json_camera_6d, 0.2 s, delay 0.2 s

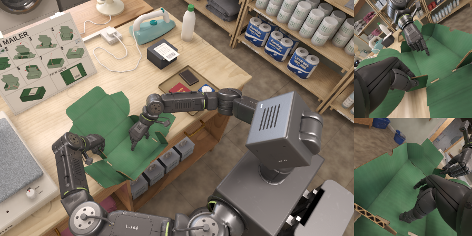R -158 107 1208, -9 55 83, -68 58 -45, 48, tips 13 -1 104, 13 82 105, 5 36 62, -8 34 56, -18 33 50. L -301 133 1114, -1 59 81, -52 68 -51, 0, tips 12 -35 104, 14 -45 105, 5 -37 58, -8 -33 52, -17 -33 47. Base. Camera 1945, 9 -56 -83
{"right": {"position": [-0.158, 0.107, 1.208], "rotation": [0.730, 0.603, -0.323, -0.678, 0.579, -0.453], "gripper": 0.048, "thumb": [0.013, -0.001, 0.104], "index": [0.013, 0.082, 0.105], "middle": [0.005, 0.036, 0.062], "ring": [-0.008, 0.034, 0.056], "little": [-0.018, 0.033, 0.050]}, "left": {"position": [-0.301, 0.133, 1.114], "rotation": [0.852, 0.427, -0.303, -0.524, 0.684, -0.508], "gripper": 0.000, "thumb": [0.012, -0.035, 0.104], "index": [0.014, -0.045, 0.105], "middle": [0.005, -0.037, 0.058], "ring": [-0.008, -0.033, 0.052], "little": [-0.017, -0.033, 0.047]}, "base": [0.000, 0.000, 0.000]}

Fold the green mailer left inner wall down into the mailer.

{"right": {"position": [-0.156, 0.111, 1.217], "rotation": [0.729, 0.601, -0.327, -0.679, 0.574, -0.458], "gripper": 0.050, "thumb": [0.016, -0.002, 0.104], "index": [0.013, 0.084, 0.104], "middle": [0.005, 0.037, 0.062], "ring": [-0.008, 0.034, 0.056], "little": [-0.018, 0.033, 0.050]}, "left": {"position": [-0.296, 0.137, 1.113], "rotation": [0.847, 0.451, -0.283, -0.531, 0.677, -0.509], "gripper": 0.000, "thumb": [0.016, -0.061, 0.091], "index": [0.019, -0.021, 0.092], "middle": [0.005, -0.037, 0.055], "ring": [-0.008, -0.033, 0.050], "little": [-0.018, -0.034, 0.044]}, "base": [0.000, 0.000, 0.000]}
